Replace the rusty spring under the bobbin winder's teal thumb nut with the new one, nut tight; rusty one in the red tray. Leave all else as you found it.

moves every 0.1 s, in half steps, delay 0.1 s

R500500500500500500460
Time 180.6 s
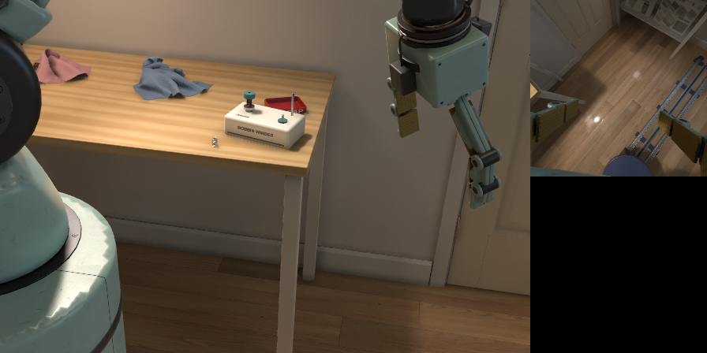C530 R570624474524594523538512408176e517431438

R495502514500508503460
R485504536501518506460
R474506560503530510460
R466508577503540512460
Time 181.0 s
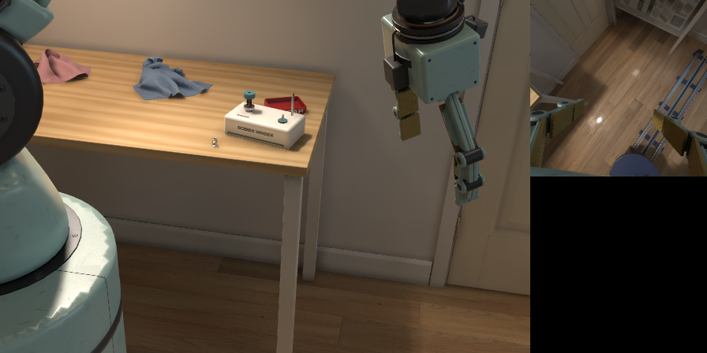C530 R567624479523595521529514405149e516432441

R461510586502546514460
R457514595503550512460
R457512595506550512460
R460512585505546509460
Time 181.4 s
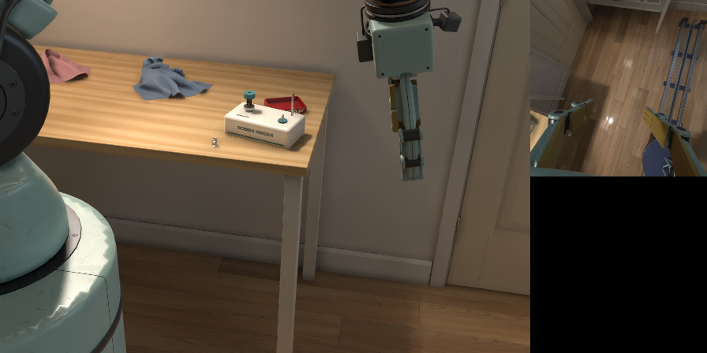C530 R559626498520597515492517402113e510434456

R460514578504544508460
R461516581505546506460
R459514589507550508469
R458512594507556508500
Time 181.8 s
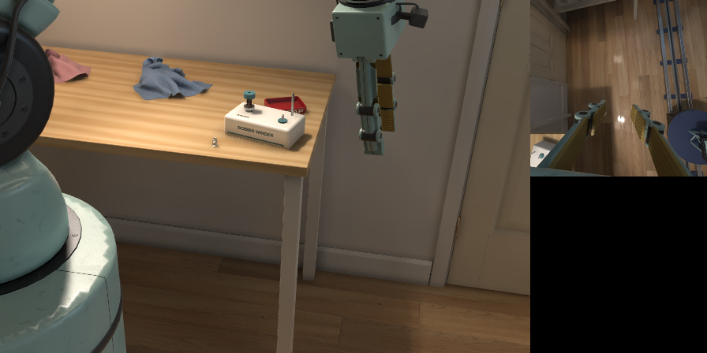C530 R551629516519598510457517411056e503438471

R455512597507558508500
R455512601508560506500
R455512601509562505500
R455512601509564505500
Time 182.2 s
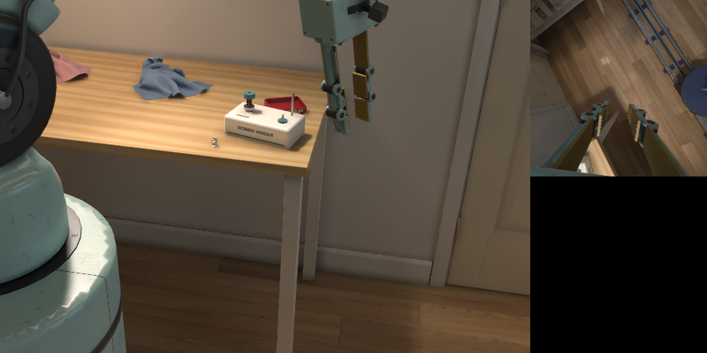C530 R542631537518598505422518440046e495443485

R455512601509564505500
R456512600509564505500
R457512601510566503500
R456514600510566503500
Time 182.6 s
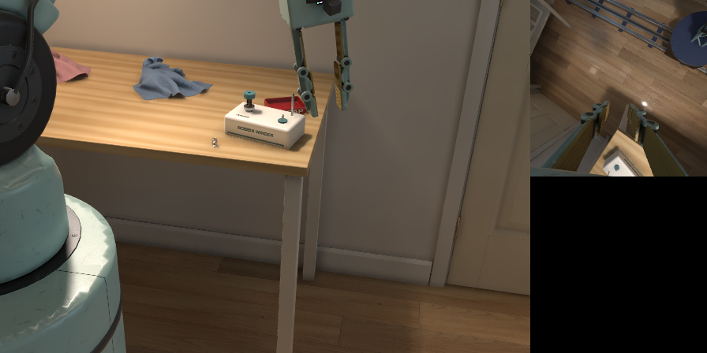C530 R532634559517599501403517485046e488451499

R456512600513566503500
R456512603513568503500
R457512601512568504500
R457512601512568504500
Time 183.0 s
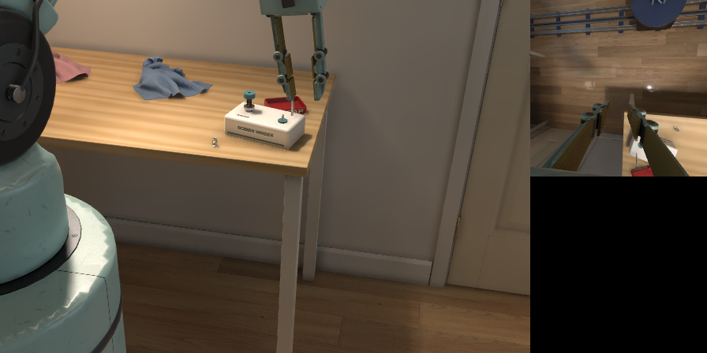C530 R523636581516599498408515536046e481460512

R457514601512568504500
R455514601512570504500
R457514601513570503500
R457512601513570503500
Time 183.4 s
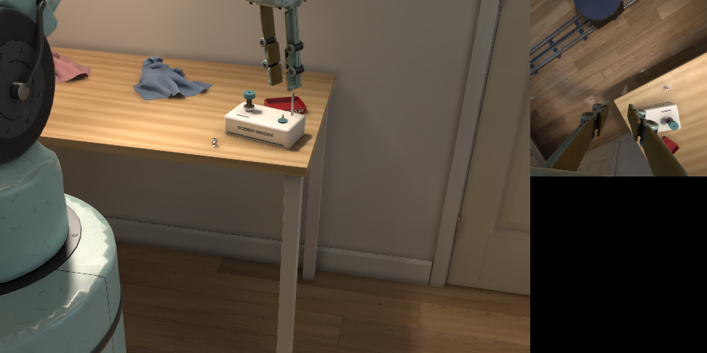C530 R513639603512599497439510578046e476472523

R457512601514570505500
R456514603512570507500
R459514602512570507500
R459520599512572507500
